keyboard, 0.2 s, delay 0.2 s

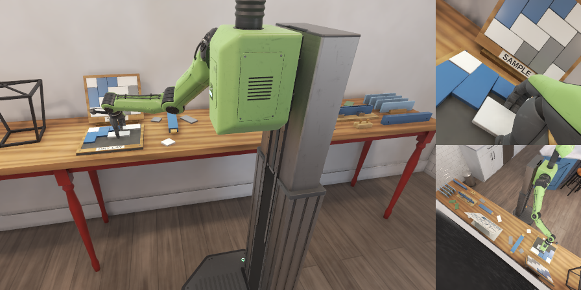R -478 602 1124, 1 100 -1, -21 1 98, 45, tips 15 17 124, 23 77 125, 6 77 125, -10 43 56. Base. Camera 628, 1 51 86, 100 -2 0

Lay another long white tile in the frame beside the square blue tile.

> f1 x1 thumb 0 -12 2 index 0 7 1 middle 0 5 1
